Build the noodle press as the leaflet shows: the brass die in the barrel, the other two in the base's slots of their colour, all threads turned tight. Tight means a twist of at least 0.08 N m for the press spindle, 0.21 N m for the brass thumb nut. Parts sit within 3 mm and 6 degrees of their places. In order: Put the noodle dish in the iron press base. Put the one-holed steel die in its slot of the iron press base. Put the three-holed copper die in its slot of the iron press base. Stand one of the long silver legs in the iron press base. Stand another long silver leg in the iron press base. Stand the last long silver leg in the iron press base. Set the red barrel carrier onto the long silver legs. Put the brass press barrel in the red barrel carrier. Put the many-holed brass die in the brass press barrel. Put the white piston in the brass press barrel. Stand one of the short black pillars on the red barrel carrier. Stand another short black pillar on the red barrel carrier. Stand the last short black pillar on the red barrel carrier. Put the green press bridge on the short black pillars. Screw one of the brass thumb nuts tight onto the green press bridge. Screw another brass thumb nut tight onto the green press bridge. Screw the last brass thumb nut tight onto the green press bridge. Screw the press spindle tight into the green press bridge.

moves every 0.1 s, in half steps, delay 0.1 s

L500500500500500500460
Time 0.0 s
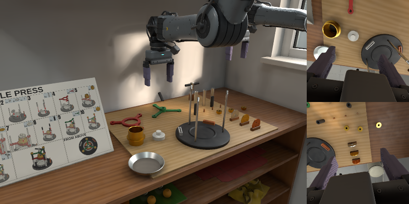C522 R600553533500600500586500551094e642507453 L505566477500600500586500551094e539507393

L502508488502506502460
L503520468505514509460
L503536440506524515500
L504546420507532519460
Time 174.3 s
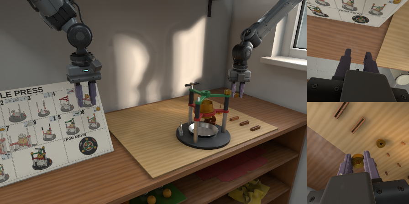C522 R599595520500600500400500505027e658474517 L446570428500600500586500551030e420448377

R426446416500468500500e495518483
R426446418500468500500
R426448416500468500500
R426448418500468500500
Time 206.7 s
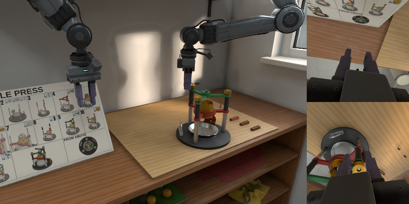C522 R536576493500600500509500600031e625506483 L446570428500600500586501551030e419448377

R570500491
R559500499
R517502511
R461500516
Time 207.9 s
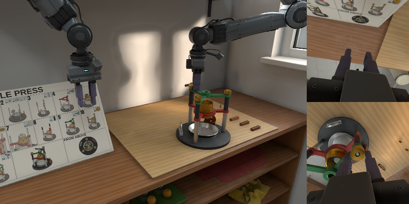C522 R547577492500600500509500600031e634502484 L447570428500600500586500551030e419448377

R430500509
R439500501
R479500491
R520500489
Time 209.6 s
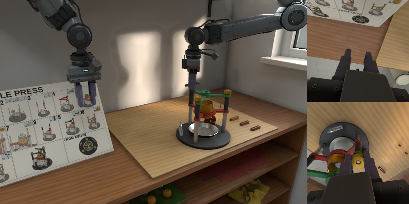C522 R541577492500600500509500600027e629504483 L446570428500600500586500551030e419448377

R500500500500588500500
R500500500500606500500
R500500500500608500500
R500500498500610500500
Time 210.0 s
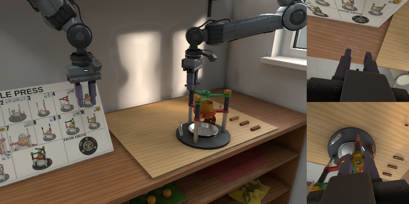C522 R541577493500600500568500574027e630504482 L446570428500600500586500551030e420448377

R500500498500610500500
R498500498500610500500
R498500498500610500500
R498500500500610500500
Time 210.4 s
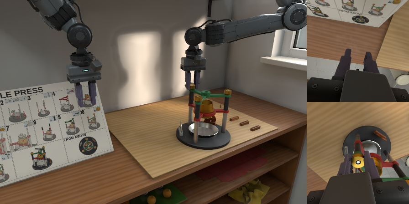C522 R542577492500600500600500500028e628505482 L446570428500600500586500551030e420448377

R498500500500610500500
R498500500500612500500
R498500500500612500500
R500500502500610500500e480506489
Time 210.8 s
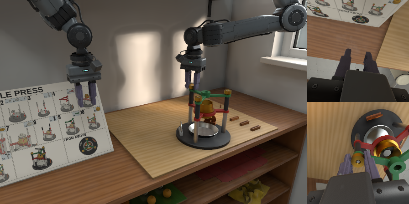C522 R542577492500600500574500433027e625506480 L446570428500600500586500551030e420448377

R500500500500604500500
R500500500500564500500
R498500500500522498500
hold
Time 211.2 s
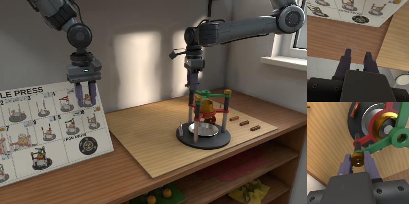C522 R541577492500600500515500401027e621507477 L446570428500600500586500551030e420448377

hold
R500500500500500500517
hold
hold
hold
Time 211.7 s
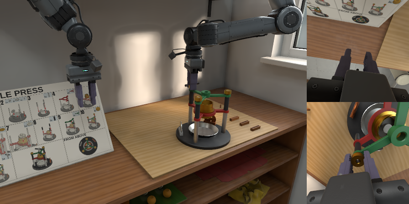C522 R541577492500600500514500401027e621507478 L446570428500600500586500551030e419448377

hold
hold
R500500500500498500500
R500494500500480500500
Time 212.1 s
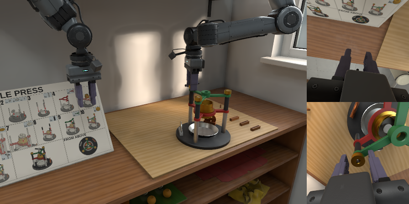C522 R541577492500600500514500401044e621507478 L446570428500600500586500551030e419448377

R500482500500462500500
R501464506500450500500
R503454519500448500500
R509472556500466500500
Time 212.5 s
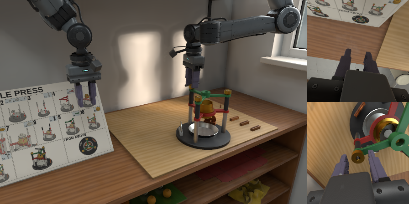C522 R542571493500600500542500409044e624506492 L446570428500600500586500551030e419448377

R514496593
R519514610
R522522617
R524524617
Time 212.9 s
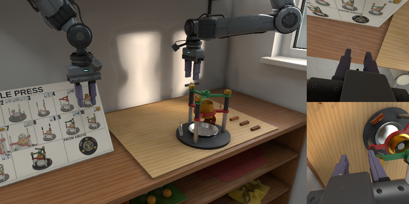C522 R544570511500600500551500414044e622507482 L446570428500600500586500551030e419448377

R524524617
R522524617
R522524617
R522524617
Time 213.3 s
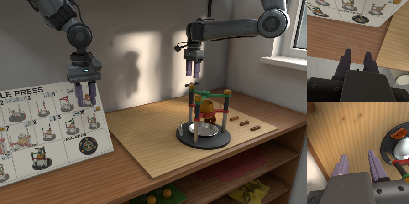C522 R549575536500600500551500414044e607510474 L446570428500600500586500551030e420448377

R520526617
R519532614
R519536610
R518540602500500500500
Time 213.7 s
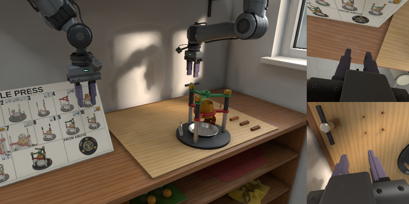C522 R553581562500600500551500414044e590512484 L446570428500600500586500551030e420448377

R518540592
R512538567
R506534537
R502522512
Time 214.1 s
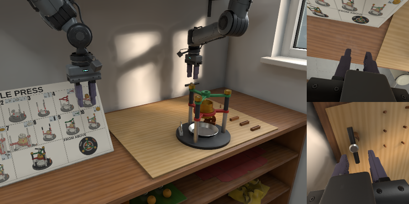C522 R557590581500600499551499414044e579510499 L446570428500600500586500551030e419448377

hold
hold
R502516500502500500500
R504532501
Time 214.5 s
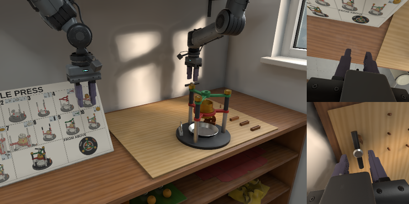C522 R557592583500600500551500414044e578510501 L446570428500600500586500551030e419448377

R502534498
R500530498
R500528500
R500526500
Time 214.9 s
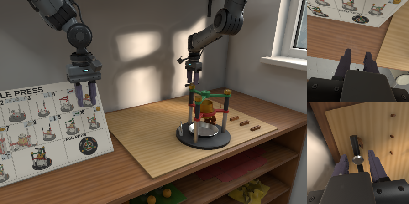C522 R557599583500600500551500414044e576509503 L446570428500600500586500551030e420448377

R500516500
hold
hold
hold
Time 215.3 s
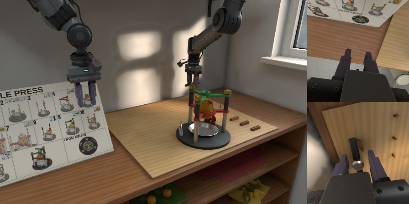C522 R557603583500600500551500414044e575509504 L446570428500600500586500551030e419448377

hold
R500500500500500500460
R500500500500500500460
R500500500500500500460
R500500500500500500461
hold
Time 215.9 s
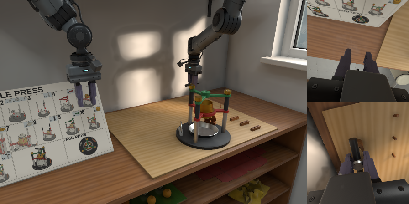C522 R557603583500600500551500414024e575509504 L446570428500600500586500551030e419448377

hold
R500496500
R500476500
R500452500
R500436500500494500500
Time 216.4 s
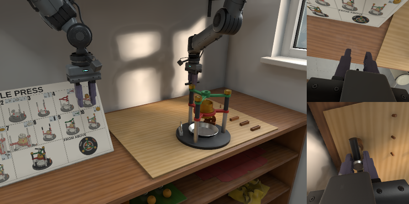C522 R557599583500600501551501414023e576509503 L446570428500600500586500551030e419448377

R501428496500482500500
R500422474500458500500
R497422443500434500500
R496436412498426500500
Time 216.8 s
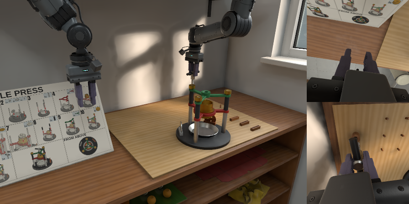C522 R557581576500600501575501433023e587512493 L446570428500600500586500551030e419448377

R496450394498426500500
R495458388500426500500
R496458386500426500500
R495458388498426500500
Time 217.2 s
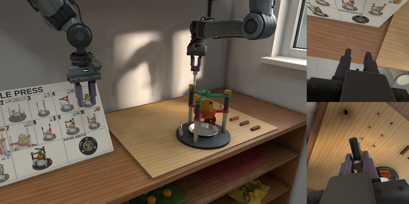C522 R556572555500600501597501477023e598512479 L446570428500600500586500551030e419448377

R495460388498428500500e563476431
R495460388500428500500e566470440
R496458386500426500500e572468453
R495458388500426500500e576466469
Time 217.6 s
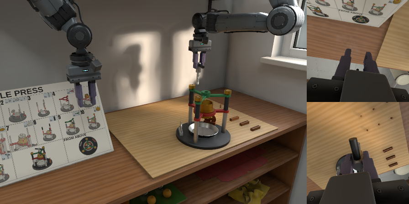C522 R555562530500600501595500531023e614507464 L446570428500600500586500551030e420448377

R493458390498428500500e577464488
R493460388498428500500e578464508
R494464386500426500500e574470530
R494470384500426500500e565478551
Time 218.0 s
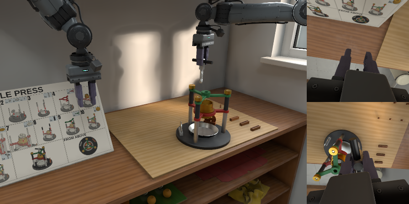C522 R554553505500600500564500577023e632499463 L446570428500600500586500551030e420448377

R494476386498428500500e543488563
R493480390498430500500e519498562
R494488398498436500500
R497506429498456500500
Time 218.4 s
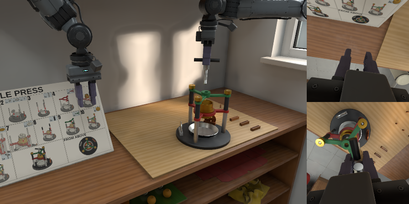C522 R553548481500600501515499599023e642496477 L446570428500600500586500551030e420448377

R498522459498476500500
R499518484500490500500
hold
hold
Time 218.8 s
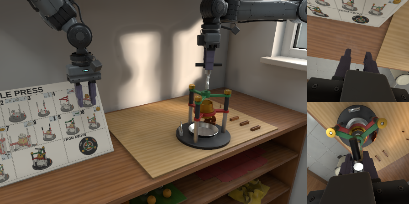C522 R553551473500600500499500600023e641498483 L446570428500600500586500551030e420448377

hold
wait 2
R500500502
hold
hold
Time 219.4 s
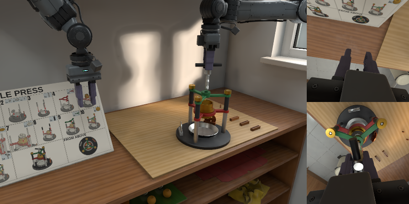C522 R553551473500600500499500600023e641498483 L446570428500600500586500551030e420448377

hold
R498512502
R496524501500506500500
R498518502500542500500
R498504500500582500500
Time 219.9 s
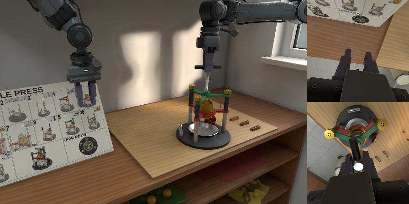C522 R552554473500600500501500600024e640498485 L446570428500600500586500551030e420448377

R498502500500600502500
R498502500500596502500
R498502500500560502500
R498500500500520502500
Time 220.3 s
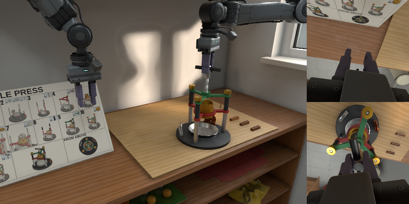C522 R552555473500600500563500578024e640498491 L446570428500600500586500551030e420448377

hold
hold
R496502499500500500540
R496502499500500500540
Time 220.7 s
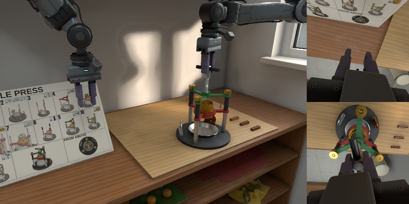C522 R552555473500600500570500572024e640498491 L446570428500600500586500551030e420448377

R498502500500500502540
R498502500500500502540
R500500500500498500540
R500500500500498500540
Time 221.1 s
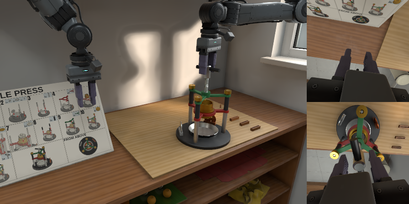C522 R552555473500600500570500571055e640498491 L446570428500600500586500551030e420448377

R500500500500500500532
hold
R500500500
hold
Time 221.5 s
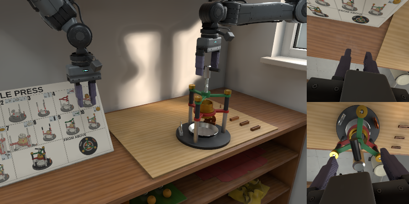C522 R552555473500600500570500572094e640498491 L446570428500600500586500551030e420448377

R494498525500496500500
R487494571500490500500
R502496593500486500500
R532500590500484500500
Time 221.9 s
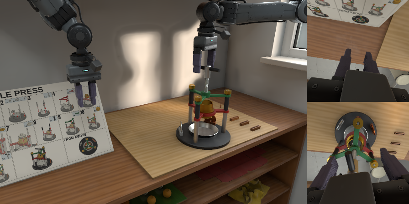C522 R550554483500600500566501575094e641498484 L446570428500600500586500551030e420448377

R561502562502482500500
R581504523502482500500
R574504481502484500500
R549504443502484500500e571454616
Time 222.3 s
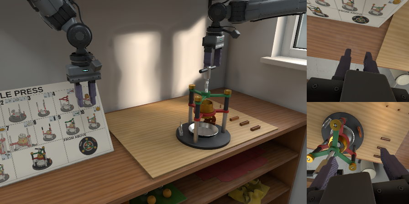C522 R564555492500600499556501583094e648489467 L446570428500600500586500551030e420448377

R515504428502484500500e526492658
R479504426500484498500e467536618
R441506440498484498500
R412506468498484500500
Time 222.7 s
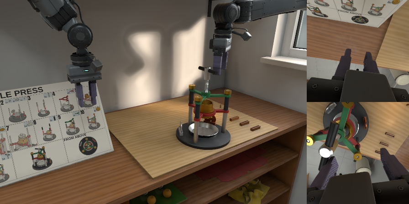C522 R565556478500600501545499589094e653487494 L446570428500600500586500551030e420448377

R407504510498484500500
R423504555500484500500
R459504579500484500500
R502504589500484502500
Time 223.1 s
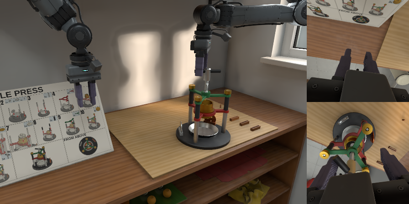C522 R547557484500600500534500594094e638500481 L446570428500600500586501551030e419448377

R541504571500484502500
R570504541502484500500
R579504500502482500500
R567502460502482500500
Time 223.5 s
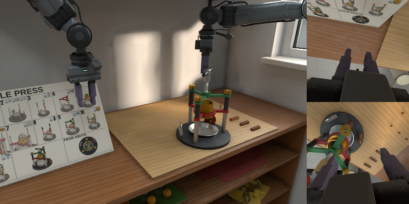C522 R557558495500600499522501598094e639496464 L446570428500600500586500551030e419448377

R531502430502484500500
R490504420500484500500
R455506426500482498500
R421506449500482500500
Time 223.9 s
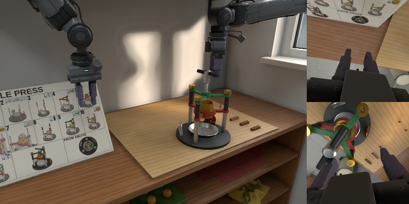C522 R559559479500600501508499600094e647493490 L446570428500600500586500551030e419448377

R406504491498484500500
R414504533498484500500
R441504566498484500500
R482502588500484500500
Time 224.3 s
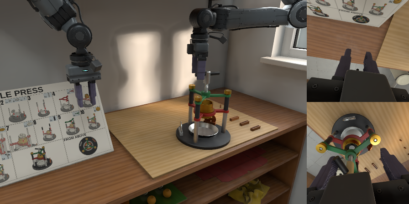C522 R543560482500600500496500600094e634502481 L446570428500600500586501551030e419448377

R524502579502484502500e495490439
R563504552502484500500e530472450
R565504526502486500500
R537502512
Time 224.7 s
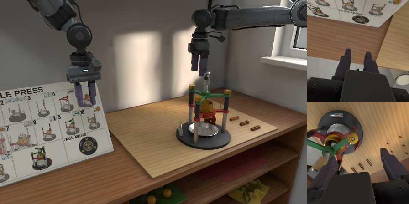C522 R550561496500600499485501599094e631500466 L446570428500600500586500551030e420448377

hold
hold
hold
R527502472500492500500
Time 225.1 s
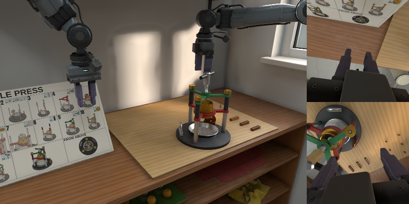C522 R553561497500600500483500598094e635498465 L446570428500600500586500551030e420448377

R546504440500486500500
R527504417498484500500
R487504413498484500500
R445506427500484500500
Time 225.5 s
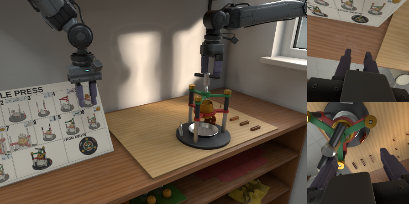C522 R558561484500600500473500596094e645494479 L447570428500600500586500551030e420448377

R418506455500484500500
R405504497498482500500
R415502537498482500500
R451502569500484500500
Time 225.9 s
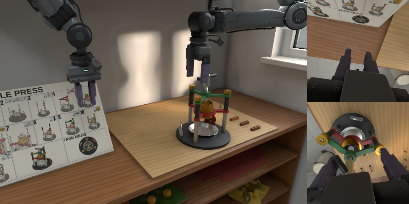C522 R541563478500600500461500592094e631503483 L446570428500600500586501551030e420448377

R489504583500484502500
R536504570500484500500
R566504545500484500500
R579504502502484500500
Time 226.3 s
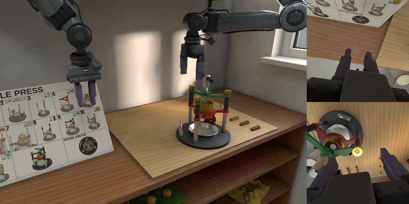C522 R542563493500600499450501586094e625505470 L446570428500600500586500551030e420448377

R573504463502484500500
R541504430500482500500
R506504410500482500500
R462504417500484500500
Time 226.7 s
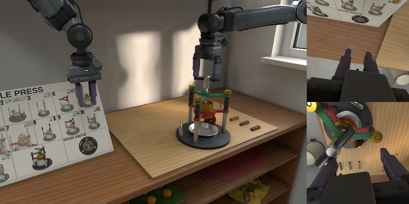C522 R554564483500600500439500579094e640498478 L446570428500600500586500551030e420448377

R430506440500484500500
R407504475498484500500
R410504518498484500500
R439504555498484500500
